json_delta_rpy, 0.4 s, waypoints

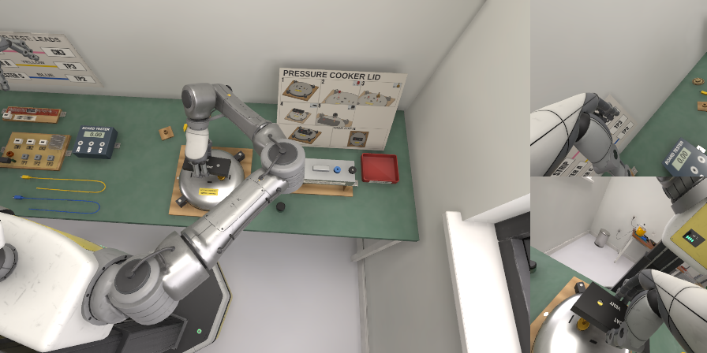R 479 -132 161, -1 -1 -100, -99 -13 1, 49, tips 13 17 134, 26 83 135, 7 83 135, -11 46 60. L 505 437 358, 0 0 -100, -100 0 0, 104, tips 9 10 133, 25 -112 135, 7 -113 135, -11 -113 131. Base. Camera 149 -454 1084, 35 13 -93, 33 -95 -1

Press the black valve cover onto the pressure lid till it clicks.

{"right": {"position": {"x": -1.7, "y": 8.1, "z": -52.9}, "rotation": {"roll": 0.4, "pitch": -0.5, "yaw": 7.8}, "grip": 0.33, "thumb": {"thumb_x": 6.0, "thumb_y": 47.0, "thumb_z": -17.0}, "index": {"index_x": -2.4, "index_y": -23.9, "index_z": -5.9}, "middle": {"middle_x": -1.2, "middle_y": -25.9, "middle_z": -9.0}, "ring": {"ring_x": 0.0, "ring_y": -0.6, "ring_z": 0.3}}, "left": {"position": {"x": -0.3, "y": -1.2, "z": 0.5}}, "base": {"forward": 0.2, "left": -0.2, "turn_left": 0.0}}
